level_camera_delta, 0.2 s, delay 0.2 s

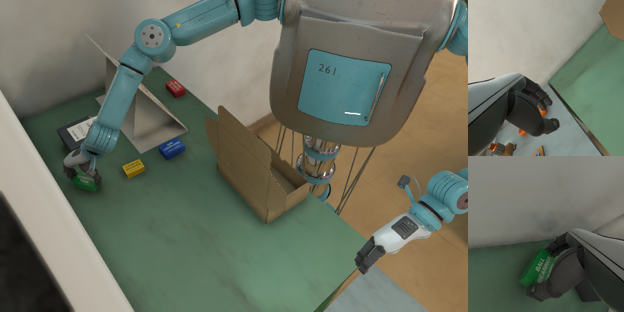R -434 810 633, 0 100 0, -97 0 26, 65, tips 15 7 124, 21 86 125, 4 87 125. L 308 697 327, -22 96 -15, 81 26 52, 28, tips 15 -26 124, 21 -68 125, 4 -69 125. Base. Camera 849, 1 74 67, 100 -2 0

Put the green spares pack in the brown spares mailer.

R500457500500500500485t501516499i500490499m500494499 L500500500500500500501t500500500i500500500m500499499 B500500500
